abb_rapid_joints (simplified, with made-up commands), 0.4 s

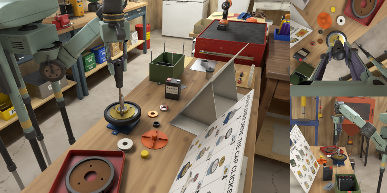R joints -34 124 66 91 53 109 -15, 617 -174 284, -1 -1 -100, -84 -55 1, 31. Torso joints 609. Base. Camera 856 -794 570, -20 83 -53, 98 22 -2
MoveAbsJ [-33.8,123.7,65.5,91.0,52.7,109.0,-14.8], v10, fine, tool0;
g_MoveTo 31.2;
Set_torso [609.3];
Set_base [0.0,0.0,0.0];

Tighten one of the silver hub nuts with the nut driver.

MoveAbsJ [-34.7,124.0,65.4,91.7,52.9,108.3,-68.6], v10, fine, tool0;
g_MoveTo 22.0;
Set_base [0.0,0.1,0.0];
